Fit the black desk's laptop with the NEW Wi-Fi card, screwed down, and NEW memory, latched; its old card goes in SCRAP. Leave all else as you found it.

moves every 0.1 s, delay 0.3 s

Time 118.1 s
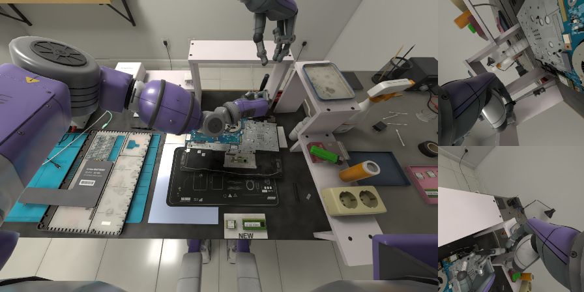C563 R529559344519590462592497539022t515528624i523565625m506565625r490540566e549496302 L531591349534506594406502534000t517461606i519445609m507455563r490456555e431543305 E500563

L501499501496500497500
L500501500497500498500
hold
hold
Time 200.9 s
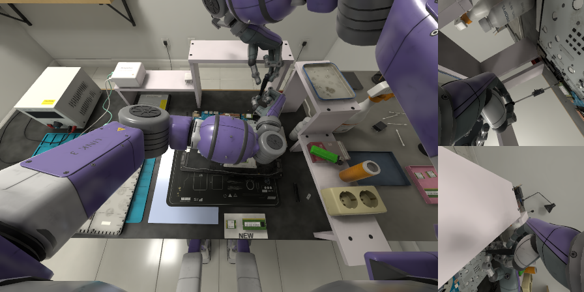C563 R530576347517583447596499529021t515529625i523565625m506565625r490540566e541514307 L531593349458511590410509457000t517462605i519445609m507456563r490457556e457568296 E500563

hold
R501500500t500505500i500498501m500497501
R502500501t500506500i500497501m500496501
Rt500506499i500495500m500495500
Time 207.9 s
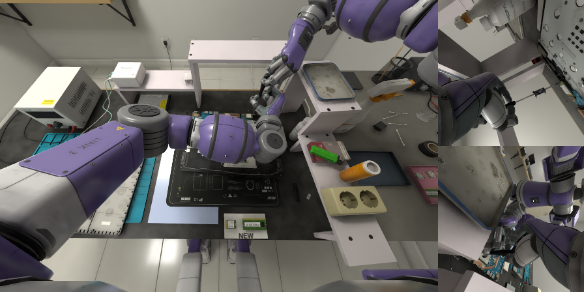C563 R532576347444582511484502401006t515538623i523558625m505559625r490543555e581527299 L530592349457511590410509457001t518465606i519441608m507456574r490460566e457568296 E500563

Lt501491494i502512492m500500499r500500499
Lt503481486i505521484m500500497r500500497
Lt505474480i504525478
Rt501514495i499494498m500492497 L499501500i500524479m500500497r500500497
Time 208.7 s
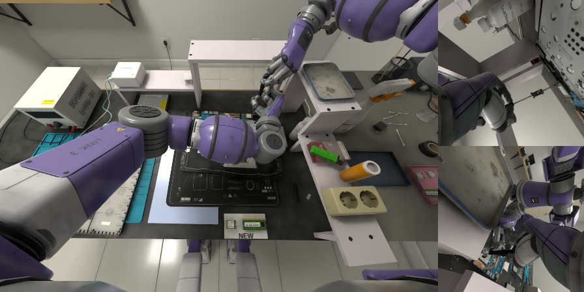C563 R532576347444582510485502401006t513538623i523558625m505560625r490543555e581527299 L530593349458511590410508457000t516463606i520445607m507456570r490460562e457568296 E500563

R500499498500511500500t501498499i500503500m500502499 L500500501m500500497r500499497
R500499497500522501500t500497500i500503500m500503500
R500499495500535501500 Lm500500497r500499498
R498499495500546501500t500497500i500502500m500500501r500499502
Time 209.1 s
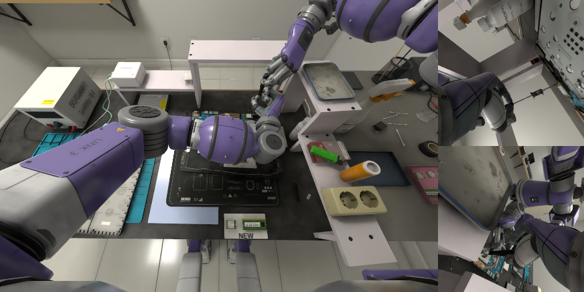C563 R532576347444582512482502402011t514535623i523560625m505562625r490543555e582527298 L530593349457511590410509457000t516462606i519445608m507456566r490460559e457568296 E500563

R497499495500552501500t501497500m501500500r500499505
R497499496500551501500t501497501m501500500r500499505 Lm500499499r500498499
R496499496501542502500i501501501r500499505e522487472
R496499498501531502500r500499505e511480484
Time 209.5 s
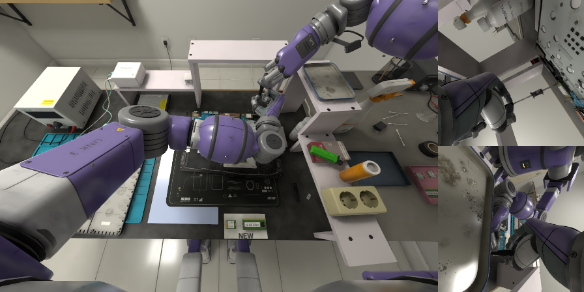C563 R532576346459582540432502427017t514532623i523563625m505564625r490542556e598528286 L530593349458511590410509457000t516462606i519445608m507456563r490459556e457568296 E500563

R497499499501526502500t500499500r500499505e505474491
R497499499500525501500
R497500498500523501500e496475500
R497500498500520501500
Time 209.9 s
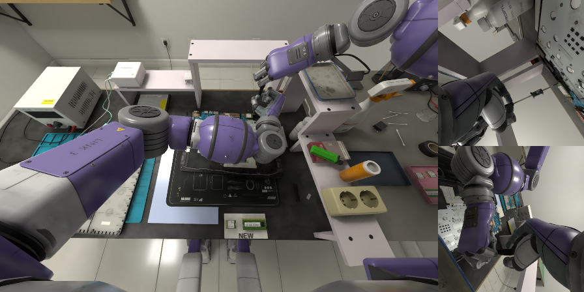C563 R532576346485581556404502472020t515530624i524565626m506564625r490541562e609522273 L530593349457511590410509457000t516462606i519445608m507455562r490457556e457568296 E500563

R498499499500519501500
R498500500500520500500
R498501501500520500500
R498500502500528500500e492508514
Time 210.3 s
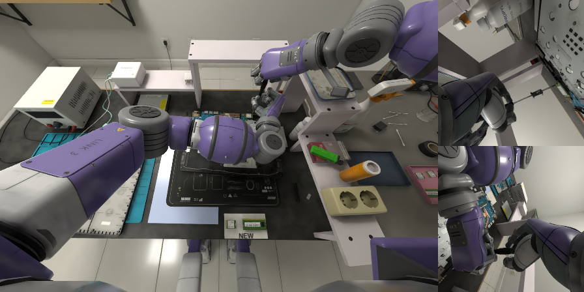C563 R531575345505581559400501509021t515529624i524565626m506564625r490541566e608512273 L530593349457511590410509457000t517462606i519445608m507455562r490457556e457568296 E500563

R497499502500538501500
R495498503501545501500
R495499504501549501500e456501543
R496500504501551501500e446500544
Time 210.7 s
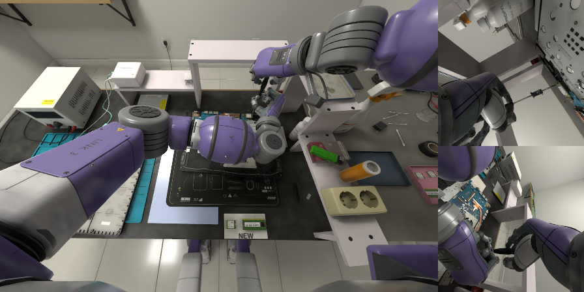C563 R531576345526581552410501544021t515529624i524565626m506564625r490541566e606515276 L530593349457511590410509456000t517462606i519445608m507455562r490457556e457568296 E500563

R497500504501552500500e443500539
R498500504500553500500e442505533
R498499505500552500500e440496526
R499502504499552500500e441483519
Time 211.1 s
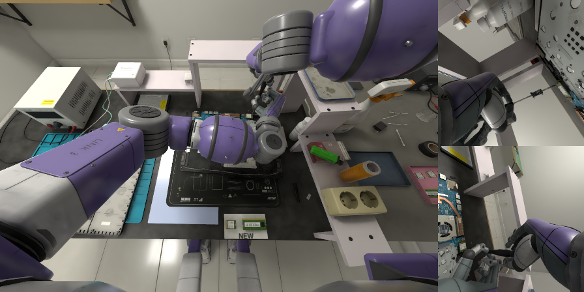C563 R530576346553582523463498593021t515529624i524565626m506564625r490541566e589516293 L530593349457511590410509456000t517462606i519445608m507455562r490457556e457568296 E500563

R501499505499552500500e443476511 Le500500500
R502498505500551500500e450488507
R503498505501552500500e457501505
R503499504500546501500e467510504
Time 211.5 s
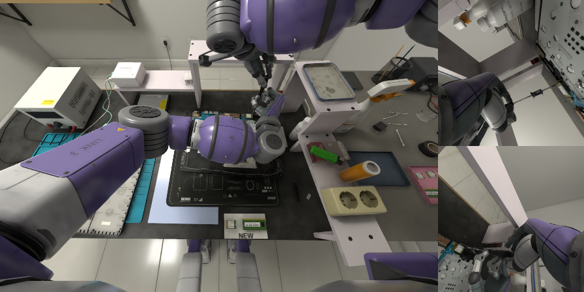C563 R530576346553582479539499592021t515528624i524565626m506564625r490541566e565514304 L530593349457511590410509456000t517462606i519445608m507455562r490457556e457568296 E500563

R502500503500535501500e474508502
R502500501501523500500e482501500
R501499501501510500500
R501499501500502500500
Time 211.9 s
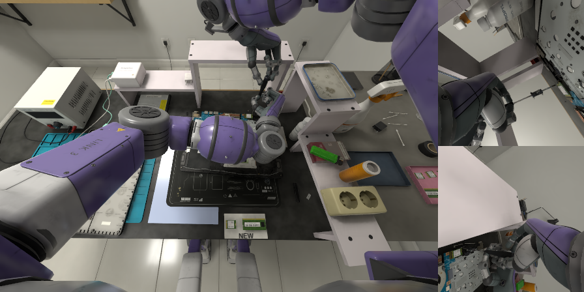C563 R530576347528582451587499549021t515528624i524565626m506564625r490541566e546513307 L530593349457511590410509456000t517462606i519445608m507455562r490457556e457568296 E500563

hold
R500501500
hold
hold
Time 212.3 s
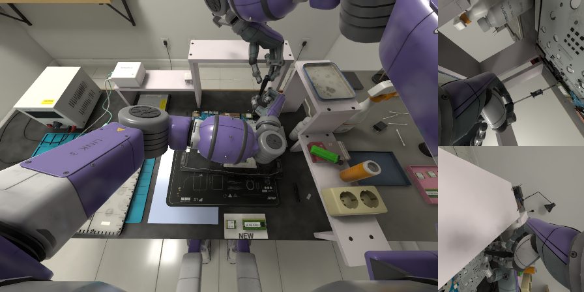C563 R530575347517583446596499529021t515529624i524565626m506564625r490541566e541514307 L530593349457511590410509457000t517462606i519445608m507455562r490457556e457568296 E500563

R500495500
R500489500 L500499500
R500482500e498484496 L500497499500502500500
R500476499501499501500e499476495 L499497499500505500500
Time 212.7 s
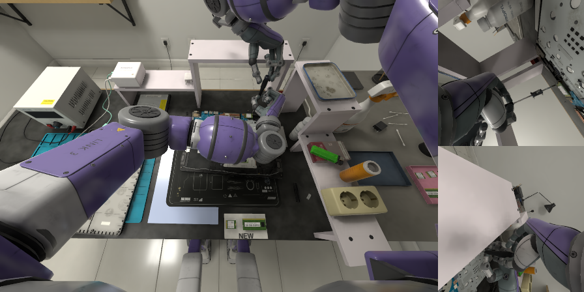C563 R530575347517583446596499529021t515529624i524565626m506564625r490541566e541514307 L530593349457511590410509457000t517462606i519445608m507455562r490457556e457568296 E500563

R499472496505496501500 L498498500499510500500
R499472493509494502500 L498499500498515501500
R499477492509494503500 L498499499498517501500
R499484493508495502500 L498500499497518501500
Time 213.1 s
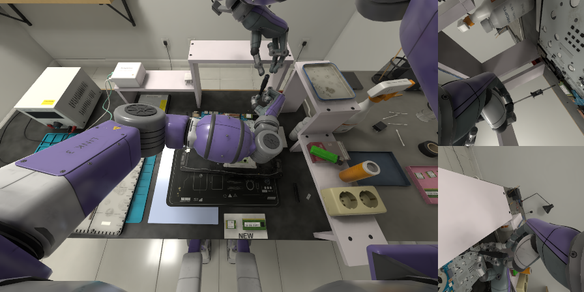C563 R530567347518584448595499531021t515529624i524565626m506564625r490541566e541508306 L530592349462511592408508461000t517462606i519445608m507455562r490457556e455568296 E500563

R499492497505497501500 L498500500497519501500e470481508
L498500500497520501500
R500500500 L498499501497520501500
L499499501497519501500
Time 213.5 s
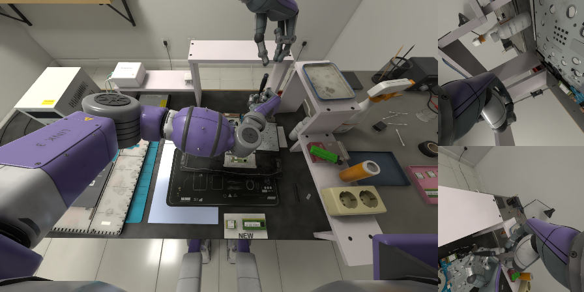C563 R530558344519590461592497539021t515529624i524565626m506564625r490541566e549496302 L530592349487514598401506486000t517462606i519445608m507455562r490457556e443563299 E500563

L499499501498519501500
L499500501498518501500
L499500501498515501500e486492499
L500500500499510500500
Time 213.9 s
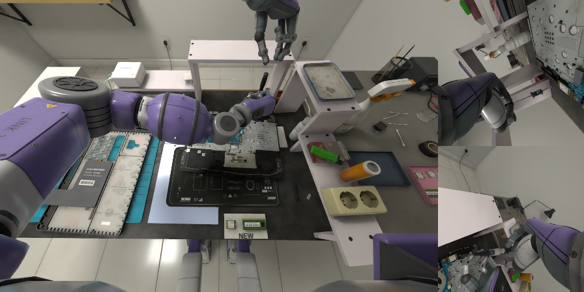C563 R530558344519590462592497539021t515529624i524565626m506564625r490541566e549495302 L531592349516518597401504515000t517462606i519445608m507455562r490457556e431556301 E500563

L500500500499505500500
hold
hold
hold
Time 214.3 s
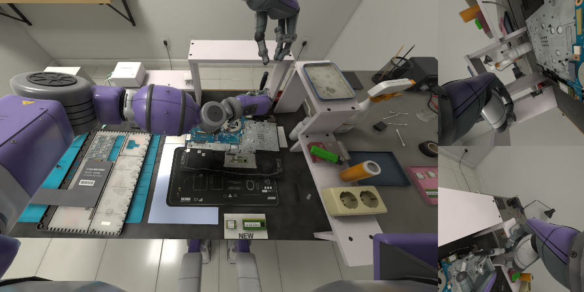C563 R530558344519590461592497539021t515529624i524565626m506564625r490541566e549495302 L532592348534520592406504534000t517462606i519445608m507455562r490457556e425553301 E500563

hold
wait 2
L500501501
L501503502
hold
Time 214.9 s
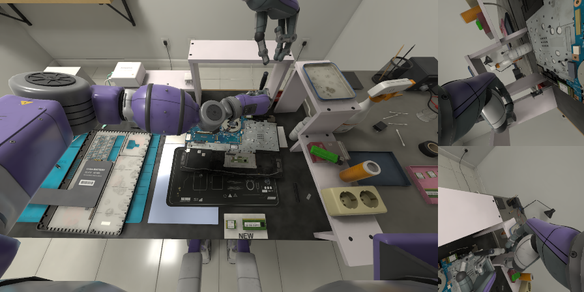C563 R530558344519590461592497539021t515529624i524565626m506564625r490541566e549495302 L531592349534521592406504534000t517462606i519445608m507455562r490457556e424553301 E500563

Lt507475480
L500500500
hold
hold
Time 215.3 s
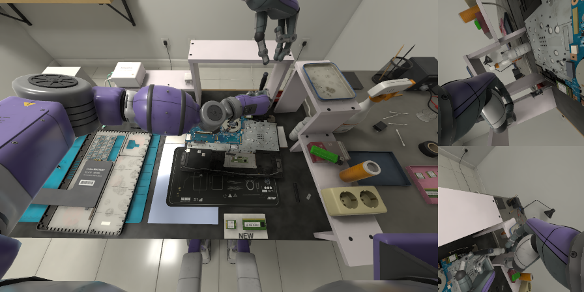C563 R530558344519590461592497539021t515529624i524565626m506564625r490541566e549495302 L532593349534521592406504534000t517462606i519445608m507455562r490457556e425553300 E500563

hold
hold
hold
L499500500
hold
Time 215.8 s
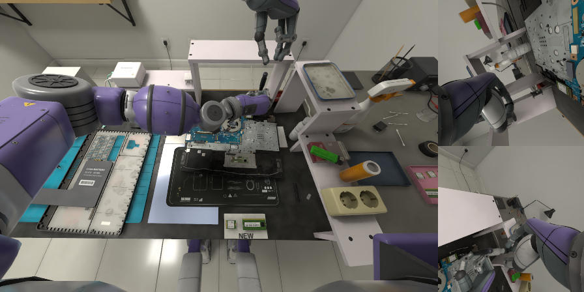C563 R530558344519590461592497539021t515529624i524565626m506564625r490541566e549495302 L532593349534521592406504534000t517462606i519445608m507455562r490457556e425553300 E500563

hold
hold
hold
hold
hold
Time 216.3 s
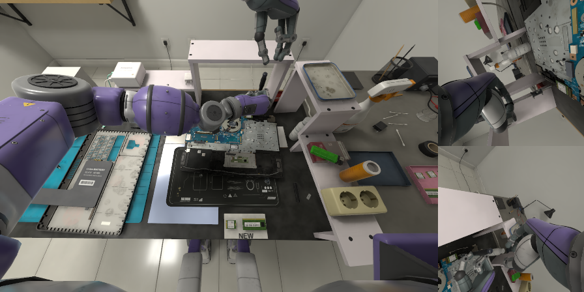C563 R530558344519590461592497539021t515529624i524565626m506564625r490541566e549495302 L532593349534521592406504534000t517462606i519445608m507455562r490457556e425553300 E500563

hold
L500501501
hold
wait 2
L500501500
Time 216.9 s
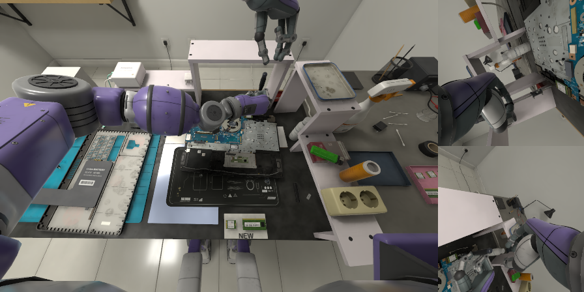C563 R530558344519590461592497539021t515529624i524565626m506564625r490541566e549495302 L531593349534521592406504534000t517462606i519445608m507455562r490457556e425554300 E500563

hold
hold
L500501500
hold
hold
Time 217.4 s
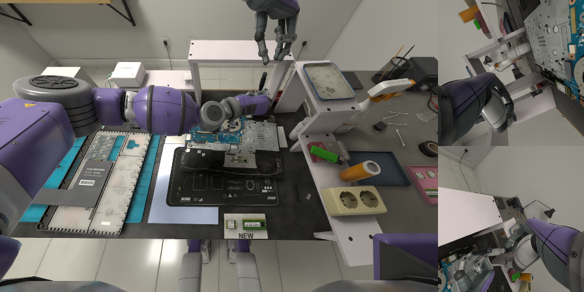C563 R530558344519590461592497539021t515529624i524565626m506564625r490541566e549495302 L531593349534521592406504534000t517462606i519445608m507455562r490457556e425554300 E500563

hold
hold
L500500500
hold
L500499500
hold
L500499500
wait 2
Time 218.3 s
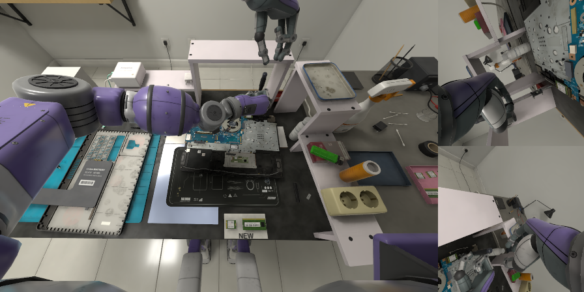C563 R530558344519590461592497539021t515529624i524565626m506564625r490541566e549495302 L531593349534521592406504534000t517462606i519445608m507455562r490457556e425554300 E500563

hold
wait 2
R500506504497502499500
R500512507493504498500
R500520510491506498500
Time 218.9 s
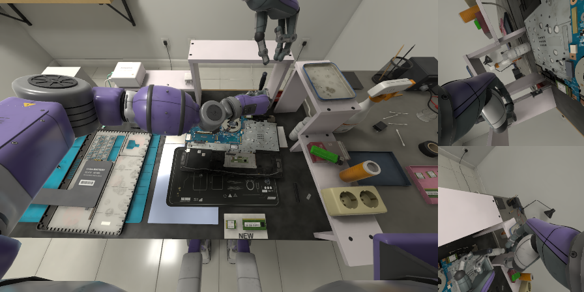C563 R530558344519590461592497539021t515529624i524565626m506564625r490541566e549495302 L531593349534521592406504534000t517462606i519445608m507455562r490457556e425554300 E500563

R500524510490507498500e473529509
R499523507493505498500e478526506 L500501500
R499519503e492518504 L499502500
R500519500e499511502
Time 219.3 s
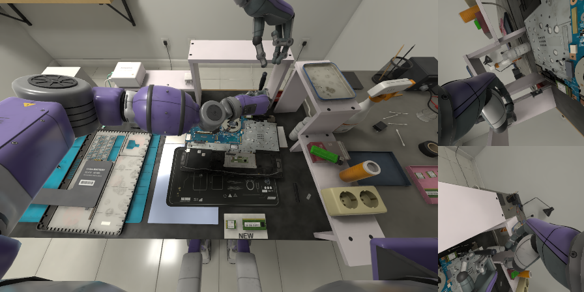C563 R530562346518586453594499534021t515529624i524565626m506564625r490541566e544502304 L531593349534521592406504534000t517462606i519445608m507455562r490457556e425554300 E500563

R500517500
R500514501
R500509501
R500504500
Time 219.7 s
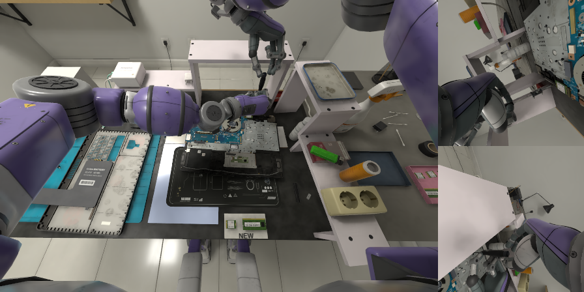C563 R530572348517583447596499530021t515529624i524565626m506564625r490541566e538511307 L531593349534521592406504534000t517462606i519445608m507455562r490457556e424554300 E500563

hold
hold
hold
hold
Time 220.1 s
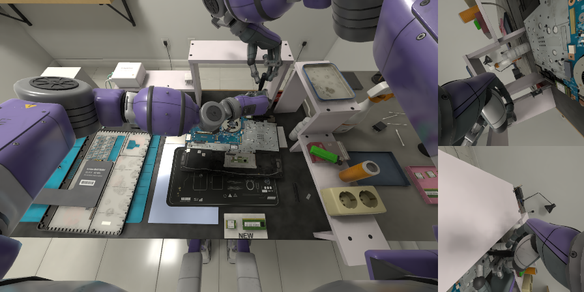C563 R529576348517583447595499530021t515529624i524565626m506564625r490541566e538513307 L531593349534521592406504534000t517462606i519445608m507455562r490457556e424554300 E500563

R499500500t500505500i500494499m500496500
R497500501
Ri500494500m500496500
Rt500504500i500496500m500496500
Rt500504500i499501500m500496500
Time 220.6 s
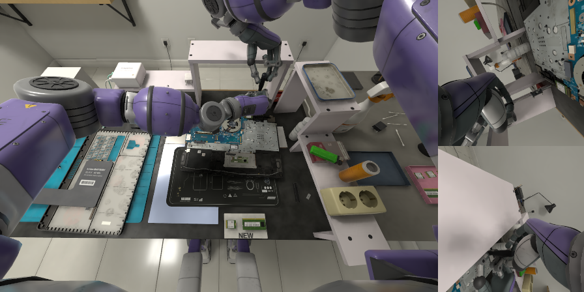C563 R529576348517583447595499530016t515531624i524561625m506562625r490541566e538513307 L531593349534521592406504534000t517462606i519445608m507455562r490457556e424554300 E500563

Rt501500500i499499500m501500500
Rt501508497i499495498m500497498r500500499
Rt502514495i499490497m499494497r500500497
Rt501515495m499493497
Rr500500497
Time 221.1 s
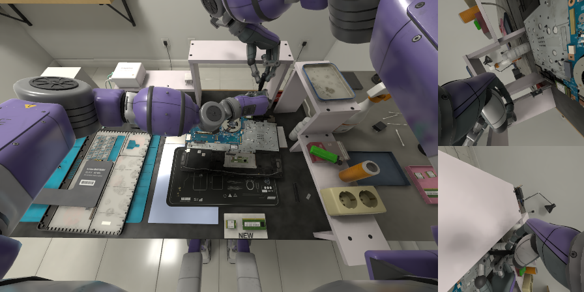C563 R529576348517583447595499530011t515534624i524559626m507560626r490541566e537514307 L531593349534521592406504534000t517462606i519445608m507455562r490457556e424554300 E500563

Rm500493497r500500497 Lt506479486i505521485
R500501500t502515495i498492497 Lt502492496i501508496
R500503500r500501497 Lt500501500i500499500
Lt500501500
R500504499499499500500t502517494i498491497m500492497r500501497 Lt500502500i500498500
